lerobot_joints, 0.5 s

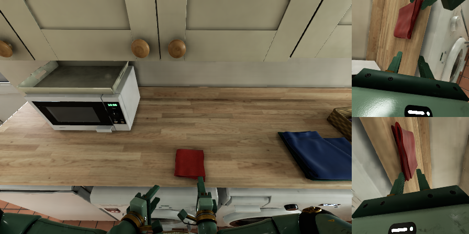R joints 26 24 -107 90 -20 -108 63, 331 -102 942, 97 0 -24, 24 0 97, 32. L joints 29 41 -104 118 -22 -75 40, 275 76 977, 75 -38 -53, -58 0 -82, 43. Torso joints 543. Base. Head 0 46. Camera 99 0 1582, 70 0 -72, 0 -100 0
{"right_j1.pos": 26.4, "right_j2.pos": 24.1, "right_j3.pos": -106.9, "right_j4.pos": 90.4, "right_j5.pos": -20.3, "right_j6.pos": -107.6, "right_j7.pos": 63.2, "right_grip.pos": 29, "left_j1.pos": 28.6, "left_j2.pos": 40.7, "left_j3.pos": -104.5, "left_j4.pos": 118.0, "left_j5.pos": -22.1, "left_j6.pos": -75.4, "left_j7.pos": 39.9, "left_grip.pos": 39, "t1.pos": 543.2, "forward.pos": 0.0, "left.pos": 0.0, "turn_left.pos": 0.0, "pan.pos": 0.1, "tilt.pos": 45.8}

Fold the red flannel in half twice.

{"right_j1.pos": 26.9, "right_j2.pos": 25.3, "right_j3.pos": -107.9, "right_j4.pos": 94.5, "right_j5.pos": -17.1, "right_j6.pos": -109.1, "right_j7.pos": 61.9, "right_grip.pos": 27, "left_j1.pos": 28.5, "left_j2.pos": 40.6, "left_j3.pos": -104.5, "left_j4.pos": 117.8, "left_j5.pos": -22.2, "left_j6.pos": -75.3, "left_j7.pos": 40.0, "left_grip.pos": 39, "t1.pos": 544.0, "forward.pos": 0.1, "left.pos": 0.0, "turn_left.pos": 0.0, "pan.pos": 0.1, "tilt.pos": 45.8}
